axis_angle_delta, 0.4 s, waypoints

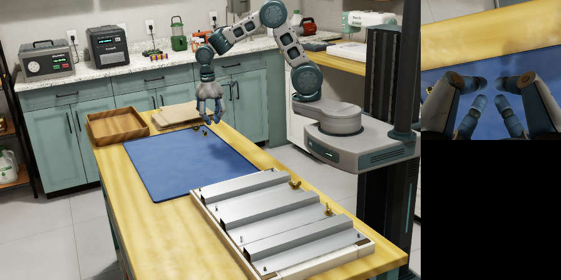R 424 -335 102, 0 1 -100, 83 56 0, 23, tips 0 -21 157, 21 0 157, 0 21 158, -21 0 157. Base. Camera 953 1156 650, -30 -88 -37, -93 36 -9

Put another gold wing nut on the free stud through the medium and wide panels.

position: 0.6 -8.1 -2.7; rotation: -0.03 -0.01 1.00 15.9; gripper: 2.3; thumb: 0.0 0.1 0.0; index: 0.0 0.0 0.0; middle: 0.0 0.0 0.0; ring: 0.0 0.0 0.0
base: 0.0 0.0 0.0
